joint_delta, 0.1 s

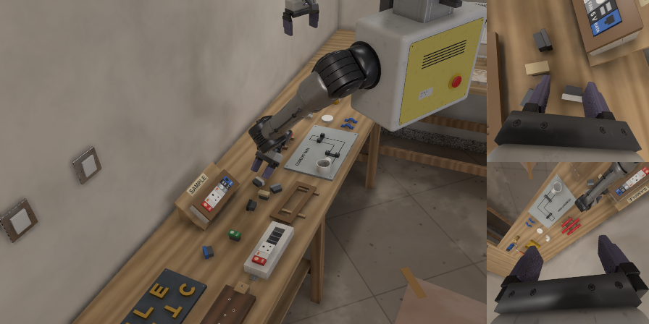R joints 105 8 -85 94 106 -96 88, 444 68 630, 0 0 -100, 0 100 0, 94. L joints 39 19 -81 59 28 -99 -28, 453 271 76, -14 70 -70, 98 19 -1, 56. Torso joints 600. Base. Camera -789 943 1208, 72 -35 -60, -49 -86 -9

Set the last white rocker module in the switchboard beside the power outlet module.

L511463498428495547466500 B500500500
